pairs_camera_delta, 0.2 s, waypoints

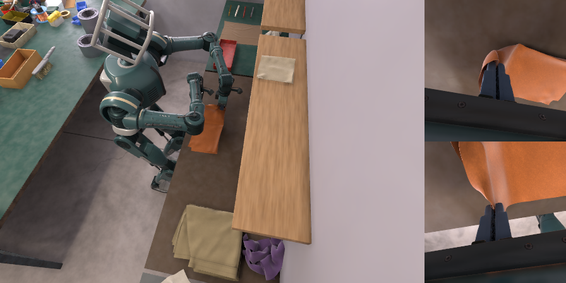R -65 -205 1358, 13 55 82, -15 83 -54, 4. L 57 -197 1352, -6 54 84, -15 83 -54, 2. Base. Camera 1929, 0 -53 -85

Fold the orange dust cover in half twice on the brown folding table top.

R: position x=-3 y=+9 z=-20 rotation rx=+1.1 ry=+0.1 rz=+0.0 grip=+1 | L: position x=-3 y=+11 z=-20 rotation rx=+1.5 ry=+0.3 rz=-0.2 grip=+2 | base forward=+0 left=+0 turn_left=+0.0
